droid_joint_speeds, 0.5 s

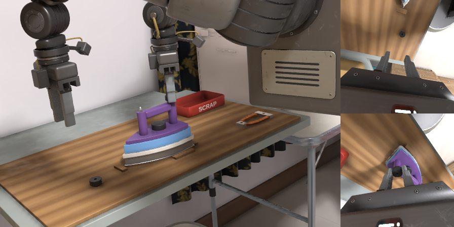R joints 119 -3 -128 104 -45 20 -29, 471 -27 930, 0 0 -100, -70 71 0, 26. L joints 119 31 -127 106 -63 18 59, 523 268 961, 1 0 -100, -98 20 -1, 40. Torso joints 701. Base. Camera -222 796 1237, 62 -72 -31, -78 -62 -10

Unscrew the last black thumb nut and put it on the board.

[0.00, -0.01, -0.01, -0.01, 0.00, 0.03, -2.22, 1.00, 0.00, 0.00, 0.00, 0.00, 0.00, 0.00, -0.02, 0.63, 0.000, 0.000, 0.000, 0.000]
